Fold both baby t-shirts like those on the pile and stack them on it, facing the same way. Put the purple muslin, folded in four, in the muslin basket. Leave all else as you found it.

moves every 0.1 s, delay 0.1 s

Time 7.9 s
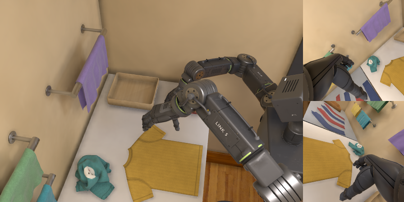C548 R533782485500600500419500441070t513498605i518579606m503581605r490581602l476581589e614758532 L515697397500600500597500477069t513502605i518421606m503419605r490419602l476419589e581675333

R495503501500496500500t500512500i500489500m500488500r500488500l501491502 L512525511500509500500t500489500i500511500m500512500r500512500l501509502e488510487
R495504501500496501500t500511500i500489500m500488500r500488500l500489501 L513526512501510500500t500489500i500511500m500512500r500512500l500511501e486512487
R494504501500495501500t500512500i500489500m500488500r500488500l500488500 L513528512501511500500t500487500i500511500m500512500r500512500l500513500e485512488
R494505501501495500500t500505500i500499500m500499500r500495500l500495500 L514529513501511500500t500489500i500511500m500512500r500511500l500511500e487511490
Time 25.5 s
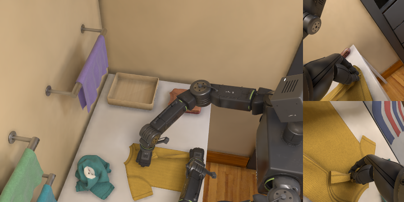C548 R499824444491588547484545412000t513547600i519549606m502543604r490540602l477541592e561760490 L561825448506594532483533407000t512468605i518456606m502459605r489462603l477460592e537765345

R500499499492501500500t500477505i498509499m501515502r500516500l500517500 L501498499495500501500t500513499i499485499m501484500r499481501l499478500
R500499499492501500500t500473505i498509499m501515501 L501499499495500501500t500517500i499484500m501486500r500484500l501482499
R500499498492501500500t499471504i498507499m502514501r501507499l501506499 L501499498494500501500i499486499m501487500r501491499l502491499
R500499497490501500500t499488501i499503500m501504500r500504500l501504500 L501499497492500502500t500507500i500494499m501493500r501495499l502497499
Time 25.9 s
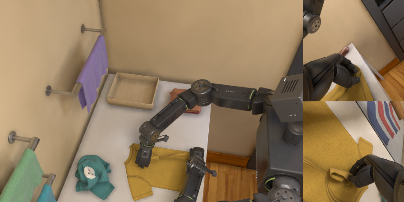C548 R499824444492592539483537409019t513525604i518557605m503557605r489556602l477558592e562761492 L560825447505596526483527405024t513479604i518442606m503444605r488442603l476438592e536762347

R500500495488500500500t499498500 L500499496491501502500i500499500
R500501493486500500500m500498500l500502500 L500500494490501502500
R499501492485500500500 L500500492489500502500e495473515
R499501490485501500500t500501500 L499500490488500503500e496474514
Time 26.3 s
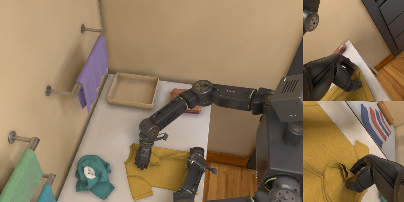C548 R498824442493597525483523404027t512519604i517559605m504559605r489559602l477561592e564765494 L560825445503599516482516403032t513483604i518439605m504438605r489439602l477437592e534755351

R498501489486501500500 L499500489489500503500e497475512
R498500487489501501500 L499500488492500502500
R498499485492500501500 L499499488495500501500
R498498484494500501500 L499499487497500500500
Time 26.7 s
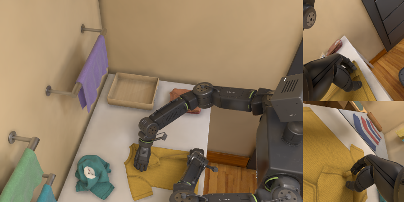C548 R498825437493599509482508402026t512520604i517559605m504559605r489559602l477561592e565768493 L559825441500600504481504402032t513483604i518439606m504438605r489438602l477437592e533748354

R498498484495500501500 L499498486498500500500
R499498486496500501500 L499498486498500500500
R500496489496500501500 L498497485498500501500
R501494494497500500500 L497496484
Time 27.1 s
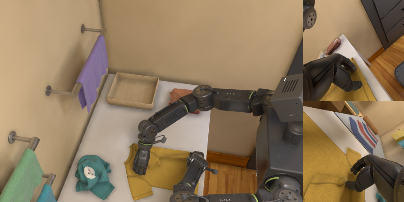C548 R497824432492600504482502402026t512520604i517559605m504559605r489559602l477561592e565769491 L559825437500600501482501402032t513483604i518439606m504438605r489438602l477437592e533746350

R503491498498500499500 L496494482
R505487502499500498500 L494490481
R507483504499500497500e501490508 L494486480
R509478506 L494482479
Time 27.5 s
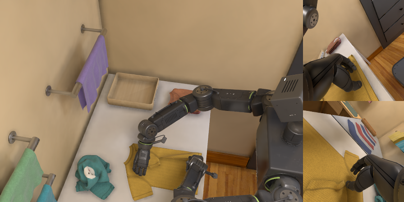C548 R497821431493600501482500402026t512520604i517559605m504559605r489559602l477561592e565768493 L557822430500600501481501402032t513483604i518439606m504438605r489438602l477437592e534741344

R510474508499500497500 L494479478
R511470512500500497500 L493476476
R513467514500500497500 L492474475e510467477
R515464518500500497500 L491471474e512476470
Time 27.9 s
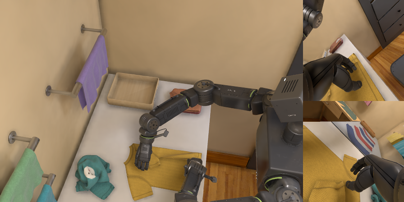C548 R501812435497600500482500402026t512520604i517559605m504559605r489559602l477561592e566763498 L554815422500600501481501402032t513483604i518439606m504438605r489438602l477437592e536731336

R515464519499500497500 L492472475e513489464
R511474514 L495479482e510497472
R506487507
hold
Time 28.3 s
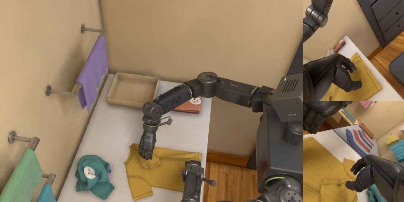C548 R505801440499600500482500402026t512520604i517559605m504559605r489559602l477561592e569759504 L551806414499600501482501402032t513483604i518439606m504438605r489438602l477437592e540728326

hold
hold
R503498502 L497497489
R505497504 L492495478500499500500
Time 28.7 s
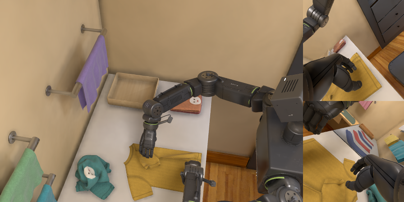C548 R505801441500600500482500402026t512520604i517559605m504559605r489559602l477561592e569759504 L551806414500600500481500402032t513483604i518439606m504438605r489438602l477437592e541728325

R507496505 L488493470
R508497504 L485493468499499499500
R511497504 L482494468499499499500
R513498504500500499500 L480495469
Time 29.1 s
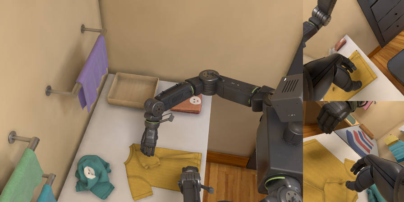C548 R507800442499600500482500402026t512520604i517559605m504559605r489559602l477561592e571758507 L546804404500600500483500402032t513483604i518439606m504438605r489438602l477437592e547729313

R516498502 L478496474499498500500
R519499500 L476497479
R525500497 L471498487
R533502494 L465501494e496506504
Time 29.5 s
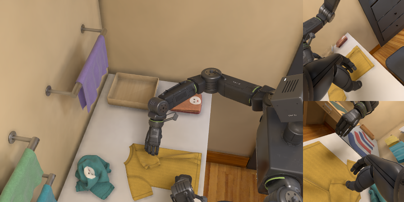C548 R513800443500600500482500402026t512520604i517559605m504559605r489559602l477561592e575759510 L538802395501600500485500401032t513483604i518439606m504438605r489438602l477437592e551732306

R544504489e518500517 L455504502e488507515
R553506486e520499518 L447506507e482510523
R557507483 L444508511e480512527
R556509482500500499500 L447509512e479515531
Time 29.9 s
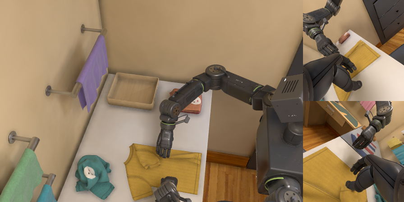C548 R528801439500600500481500402026t512520604i517559605m504559605r489559602l477561592e582759517 L521804395501600499484500401032t513483604i518439606m504438605r489438602l477437592e546736312

R549513479 L453512514e481517531
R542516474 L460514514500500501500e483516531
R534521467 L466518515500501501500
R529524462 L469520514
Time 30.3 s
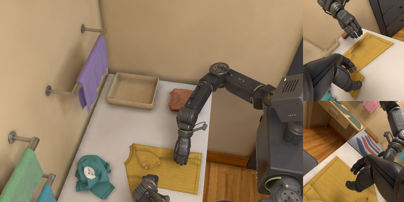C548 R544806432500600500481500402026t512520604i517559605m504559605r489559602l477561592e584761518 L505809400502600499484500401032t513483604i518439606m504438605r489438602l477437592e540741323

R523525461 L474521513500501501500
R519525464 L478521511500501501500
R513523471 L484520508
R508520479 L489519506500501501500
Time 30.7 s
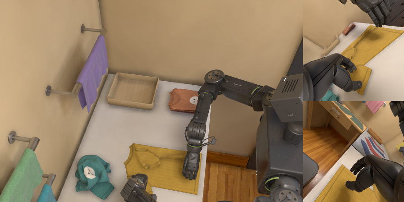C548 R552815419501600500482501402026t512520604i517559605m504559605r489559602l477561592e579769510 L495816404502600500482500402032t513483604i518439606m504438605r489438602l477437592e537748332

R505518486 L494517504
R504516490 L496515503
R503514493 L498513503
R502512494 L498512502500500501500
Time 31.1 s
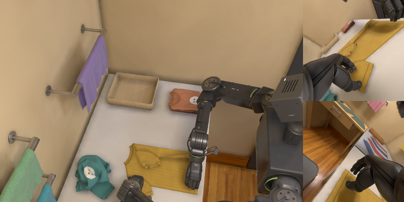C548 R554822414501600500482500402026t512520604i517559605m504559605r489559602l477561592e578773507 L492822405501600500481500402032t513483604i518439606m504438605r489438602l477437592e536753336

R501510496 L499511501e499504508
R501509498 L500509500e499504506
L501505500
hold
